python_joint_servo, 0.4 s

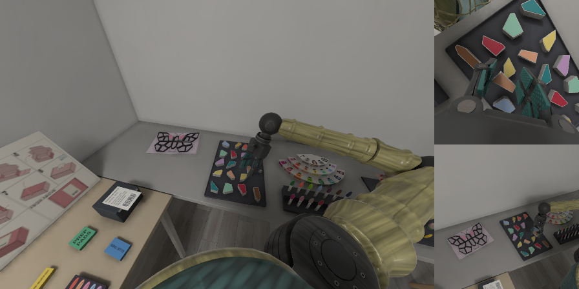R joints 101 109 85 138 -75 -85 130, 385 -454 877, 5 30 -95, 98 -19 -1, 49. Torso joints 527. Base. Head -39 39. Camera 117 -55 1388, 61 -49 -62, -62 -78 0
arm.servo_j([1.756, 1.900, 1.484, 2.408, -1.303, -1.478, 2.272])
arm.gripper.move(0.049)
torso.move(0.527)
base.move(0.000, 0.000, 0.000)
head.move(-0.672, 0.674)

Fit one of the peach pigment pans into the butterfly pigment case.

arm.servo_j([1.758, 1.646, 1.446, 2.279, -1.325, -1.400, 2.380])
arm.gripper.move(0.040)
head.move(-0.671, 0.674)
